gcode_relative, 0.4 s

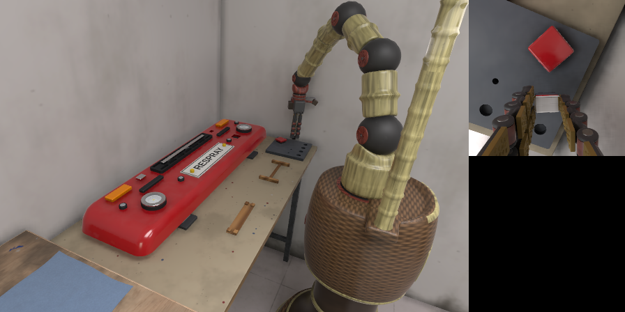R 402 -485 873, 0 0 -100, 41 -91 0, 30. Base. Camera 69 958 1471, 37 -81 -46, -90 -43 3

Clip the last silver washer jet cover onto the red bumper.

G91 G1 X65.2 Y45.8 Z40.4 A0.1 B-0.3 C-4.7 S0.4
